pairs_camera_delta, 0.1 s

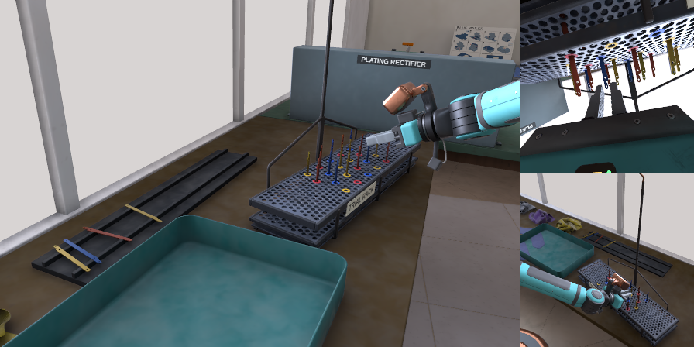R 275 -82 1000, -73 15 67, -61 29 -74, 13. Base. Camera 438, 2 -92 -39

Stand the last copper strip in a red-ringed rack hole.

position x=-14 y=-22 z=-19 rotation rx=+0.2 ry=-1.2 rz=-1.1 | base forward=+0 left=+0 turn_left=+0.0
